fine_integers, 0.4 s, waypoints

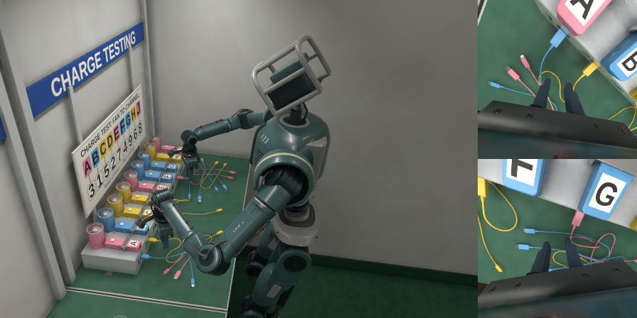R 460 -270 73, 0 0 -100, 52 -86 0, 28. L 448 171 74, 1 -1 -100, 47 -88 1, 28. Base. Camera 116 1105 1068, 7 -84 -53, -99 -12 6
46008,-26992,7265,-30244,-8397,2,2783,44773,17086,7376,30418,7556,78,2780,0,0,0

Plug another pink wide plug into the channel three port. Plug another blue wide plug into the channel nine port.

41945,-22430,7208,-24892,-19255,40,2783,38593,23924,6967,25833,17720,0,2780,13,-2,0
